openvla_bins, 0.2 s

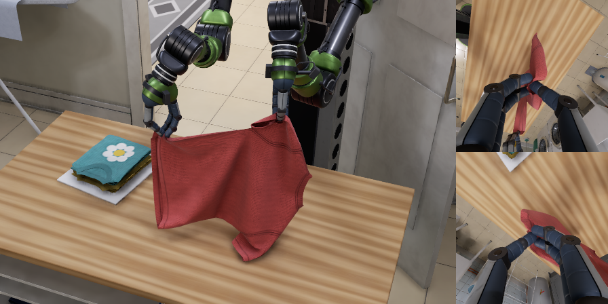R -168 -54 1719, -1 81 58, 87 -28 41, 0, tips 0 -1 145, 12 8 146, -12 10 147. L 127 -92 1638, -2 82 57, -3 57 -82, 0, tips 0 4 145, 12 -8 147, -12 -7 146. Base. Camera 1293, 1 -81 -58

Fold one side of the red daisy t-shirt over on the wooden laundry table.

133 131 145 128 128 128 0 128 128 128 128 128 128 128 128 128 131 127 146 128 128 128 0 128 128 128 128 128 128 128 128 128 128 128 128
